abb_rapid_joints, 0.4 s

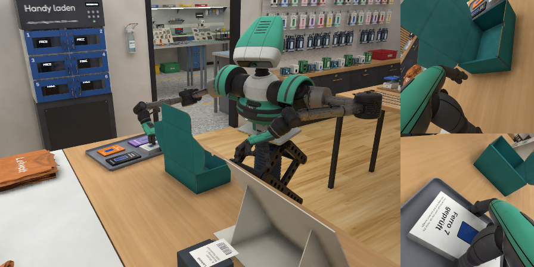R joints 33 64 -22 85 104 -90 -86, 448 -366 17, 1 2 -100, -3 100 2, 94, tips 15 -13 123, 24 96 125, 7 96 125, -10 40 67, -21 39 60. L joints 61 97 -52 125 113 -47 -39, 430 279 150, 18 -3 -98, -52 84 -12, 96, tips 15 12 123, 23 -106 124, 6 -106 125, -10 -40 66, -21 -39 60. Torso joints 223. Base. Camera 1337 1035 706, -61 -71 -35, -76 65 -2
T_ROB_R: MoveAbsJ [33.3,63.7,-21.8,85.3,104.1,-90.0,-85.7], vmax, fine, tool0;
T_ROB_R: g_MoveTo 93.9;
T_ROB_R: Set_thumb [15.2,-12.9,122.6];
T_ROB_R: Set_index [23.9,95.6,125.2];
T_ROB_R: Set_middle [6.6,96.4,125.1];
T_ROB_R: Set_ring [-9.7,40.1,66.5];
T_ROB_R: Set_little [-21.1,38.6,59.7];
T_ROB_L: MoveAbsJ [60.6,97.5,-51.8,125.2,113.0,-46.7,-39.0], vmax, fine, tool0;
T_ROB_L: g_MoveTo 96.0;
T_ROB_L: Set_thumb [14.8,12.3,122.9];
T_ROB_L: Set_index [23.5,-105.6,124.2];
T_ROB_L: Set_middle [5.9,-106.4,125.2];
T_ROB_L: Set_ring [-9.7,-40.1,66.1];
T_ROB_L: Set_little [-21.4,-38.6,59.7];
Set_torso [223.0];
Set_base [0.0,0.0,0.0];

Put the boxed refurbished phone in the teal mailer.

T_ROB_R: MoveAbsJ [33.4,63.6,-21.9,85.1,103.9,-90.1,-85.7], vmax, fine, tool0;
T_ROB_R: g_MoveTo 70.8;
T_ROB_R: Set_thumb [15.1,7.1,127.4];
T_ROB_R: Set_index [23.3,86.2,126.1];
T_ROB_R: Set_middle [6.6,87.0,125.2];
T_ROB_R: Set_ring [-9.7,40.1,64.5];
T_ROB_R: Set_little [-21.1,39.1,58.2];
T_ROB_L: MoveAbsJ [60.6,97.4,-51.7,125.2,112.9,-46.8,-38.9], vmax, fine, tool0;
T_ROB_L: Set_thumb [14.8,12.5,123.3];
T_ROB_L: Set_index [23.3,-105.7,124.2];
T_ROB_L: Set_middle [5.4,-106.4,125.2];
T_ROB_L: Set_ring [-9.9,-40.4,66.2];
T_ROB_L: Set_little [-21.0,-38.7,60.0];
Set_base [0.0,-0.1,0.0];
